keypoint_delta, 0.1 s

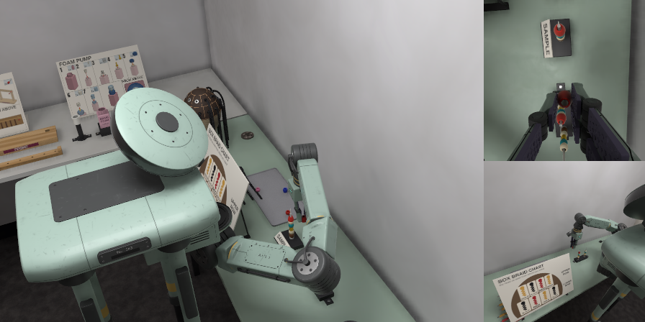R 97 1117 1284, -2 100 9, 96 0 28, 16. Base. Camera 2096, -5 57 82, 100 9 0

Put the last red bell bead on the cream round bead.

R516504446514500503483501495
